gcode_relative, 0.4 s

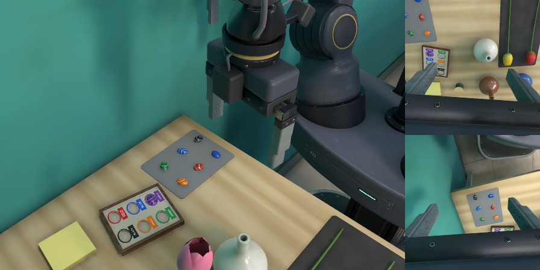R 243 -289 994, 0 0 -100, 0 100 0, 110. L 445 -30 1012, 0 0 -100, 0 100 0, 110. Camera 725 245 1366, -45 -58 -68, -79 61 0

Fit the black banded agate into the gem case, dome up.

T1 G91 G1 X-9.8 Y-2.1 Z5.5
T2 G91 G1 X-5.1 Y-12.3 Z-9.6 A0.1 B0.1 C-3.5 S90.0
